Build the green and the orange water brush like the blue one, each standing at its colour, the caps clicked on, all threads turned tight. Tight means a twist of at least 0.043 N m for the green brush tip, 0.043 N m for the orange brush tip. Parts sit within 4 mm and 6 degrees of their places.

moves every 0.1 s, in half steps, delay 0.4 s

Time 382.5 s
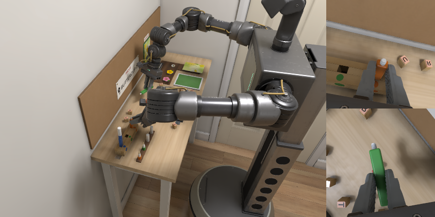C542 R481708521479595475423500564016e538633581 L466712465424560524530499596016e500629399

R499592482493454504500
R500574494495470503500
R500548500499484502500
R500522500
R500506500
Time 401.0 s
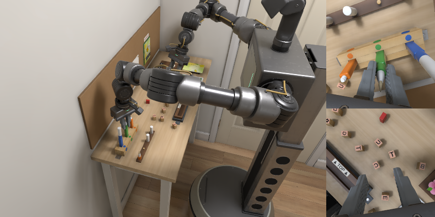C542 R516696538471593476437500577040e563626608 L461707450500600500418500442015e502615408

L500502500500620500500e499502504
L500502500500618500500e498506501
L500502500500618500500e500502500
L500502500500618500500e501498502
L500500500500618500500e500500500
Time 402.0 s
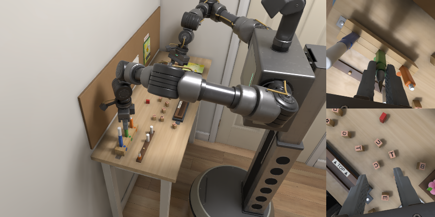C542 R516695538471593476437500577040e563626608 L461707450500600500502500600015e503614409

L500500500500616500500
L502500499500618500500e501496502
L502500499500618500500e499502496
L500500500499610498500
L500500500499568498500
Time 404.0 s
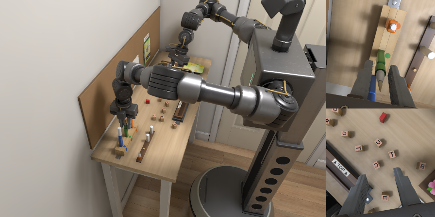C542 R516696538471593476437500577040e563626608 L461707450500600500599500485025e502615409

L500500500500384500500e500500500
L500500500500382500500e500500500
L501500502500382500500e501498502
L500500500500382500500
L500500500500384500500e499504498
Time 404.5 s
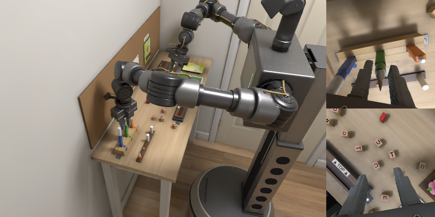C542 R516696538471593476437500577040e563626608 L461707450500600500559500581025e501619407

L502500499500384500500e502492499
L502498499500382500500e502490499
L500498500500382500500e500500500
L500500500500382500500e500500500
L500500500500384500500
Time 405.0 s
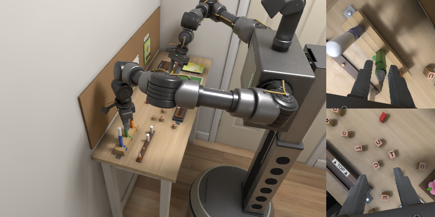C542 R516696538471593476437500577040e563626608 L461707450500600500455500589025e501620407

L500498500500382500500e500500500
L500500500500382500500e501494504
L500498500500384500500e500500500
L502500499500382500500e500500500
L499500498500390500484e500500500
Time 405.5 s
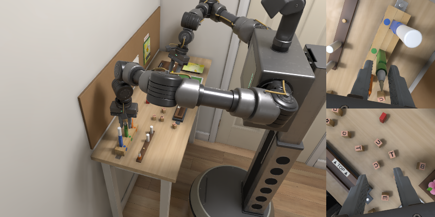C542 R516696538471593476437500577040e563626608 L461707450500600500400500500025e501620407

L500500500500432500500
L500500500500476500500
L500500500500496500500
hold
hold
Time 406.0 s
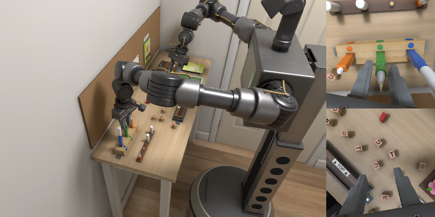C542 R516696538471593476437500577040e563626608 L461707450500600500453500412025e501619407

L500500500500508500500
L500500500500550500500
L500498500500594500500e505474505
L500498500500612500500
L500500500500616500500
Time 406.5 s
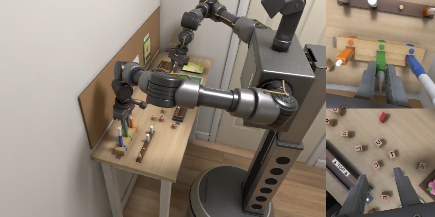C542 R516696538471593476437500577040e563626608 L461707450500600500462500407015e501620407

L500500500500618500500
L500500500500618500500e502492501
L502500499500618500500e500500500
L502500499500618500500e499502498
L500500500500616500500e499502498
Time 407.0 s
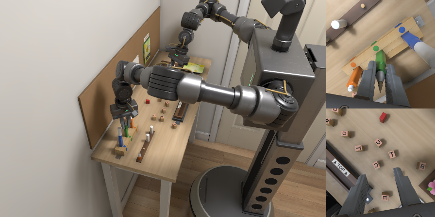C542 R516696538471593476437500577040e563626608 L461707450500600500404500472015e502615409

L502500499500618500500
L502500499500618500500e499500504
L502500499499618498500e499506502
L500500500499616498500e499506498
L500500500500618500500e500500500
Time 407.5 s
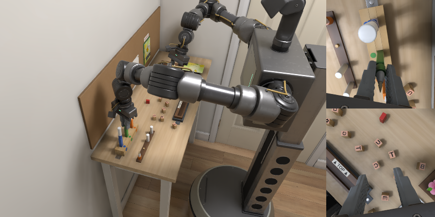C542 R516696538471593476437500577040e563626608 L461707450500600500431500572015e503614409

L502500499500618500500e500498500
L502498499500618500500e500500500
L500500500500616500500e500500500
L500500500500616500500e501496502
L500500500500618500500e500498500
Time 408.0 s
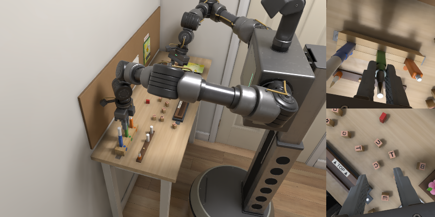C542 R516696538471593476437500577040e563626608 L461707450500600500534500594015e503614409

L502500499500618500500e499502498
L502500499499618498500e499504498
L500500500499610498500
L500500500499570498500e502498499
L502498499500524500510
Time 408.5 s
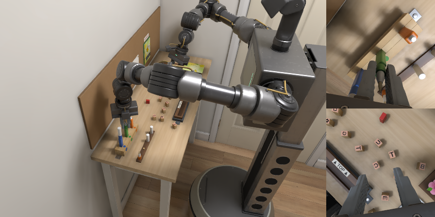C542 R516696538471593476437500577040e563626608 L461707450500600500599501513015e503613409

hold
hold
L500500500
hold
hold
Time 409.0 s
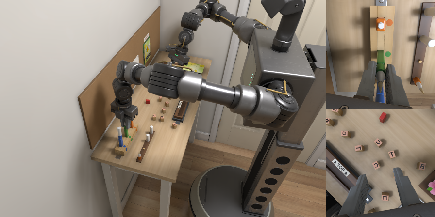C542 R516696538471593476437500577040e563626608 L461707450500600500587500451015e503614409

hold
hold
hold
hold
hold
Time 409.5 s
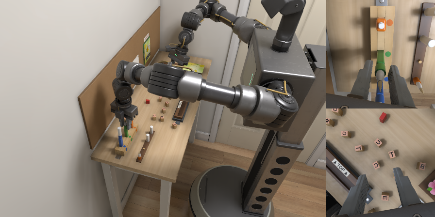C542 R516696538471593476437500577040e563626608 L461707450500600500587500451025e503614410

hold
hold
L502500499500452500500
L502500499500402500500
L499500498500384500500
L498500499500384500500
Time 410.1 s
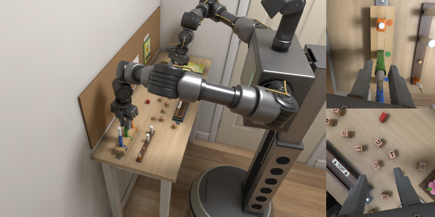C542 R516696538471593476437500577040e563626608 L461707450500600500587500452025e503614410

L500500500500384500500e498514492
L500500500500382500500e499504498
L502498499500382500500e500498500
L502500499500382500500e500498500
L500500500500384500500
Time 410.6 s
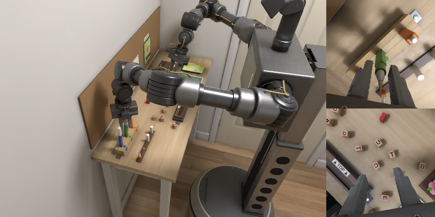C542 R516696538471593476437500577040e563626608 L461707450500600500592500538025e502619408

L500500500500382500500e500500500
L500500500500382500500e501492504
L501498502500382500500
L500500500500382500500e499504502
L499500498500384500500e501494502
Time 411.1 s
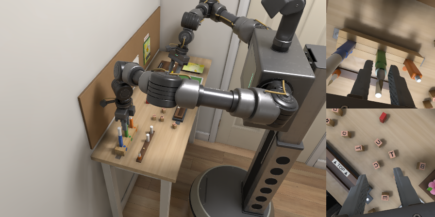C542 R516696538471593476437500577040e563626608 L461707450500600500508500600025e501620407

L500498500500384500500e501496502
L502500499500384500500e500500500
L502500499500380500500e499502498
L500500500500382500500e500500500
L500500500500382500500e501498502
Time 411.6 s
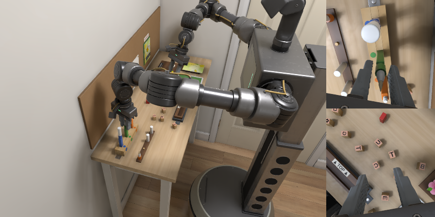C542 R516696538471593476437500577040e563626608 L461707450500600500415500553025e501619407

L500500500500382500500e501498502
L500500500500382500500e499504498
L500500500500390500484e500500500
L500500500500430500500
L500498500
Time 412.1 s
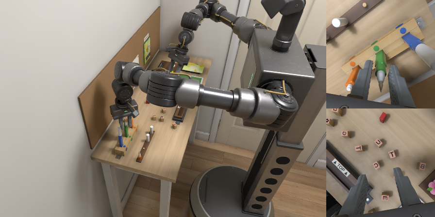C542 R516696538471593476437500577040e563626608 L461707450500600500415500448025e501619407

hold
L500500500500508500500
L500500500500548500500
L500500500500592500500e506474507
L502500499500614500500
